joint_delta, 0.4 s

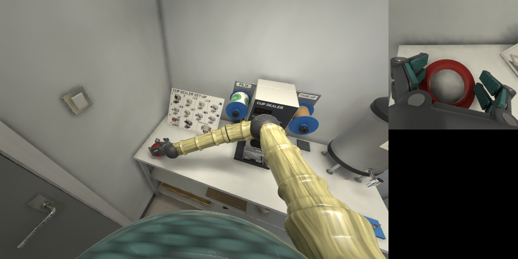R joints 78 7 62 93 7 38 93, 727 301 47, 56 60 -57, 73 -68 0, 106. Torso joints 771. Base. Camera 131 6 840, 70 5 -72, 7 -100 0

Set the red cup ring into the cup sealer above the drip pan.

R500500500499500499500447 B500500500
